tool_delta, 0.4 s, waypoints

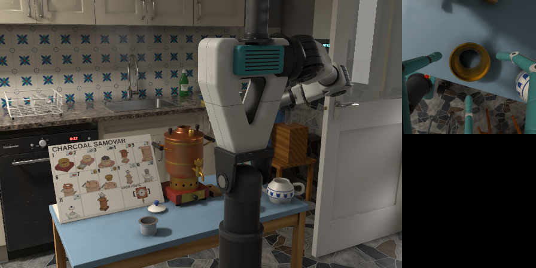R 155 597 1483, 0 100 0, 96 0 30, 119, tips 0 -66 199, 57 33 200, -57 33 200. Base. Camera 698, 0 25 97, 100 -1 0

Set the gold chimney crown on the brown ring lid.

R499501551500500499501t500500500i500500500m500500500 B500500500
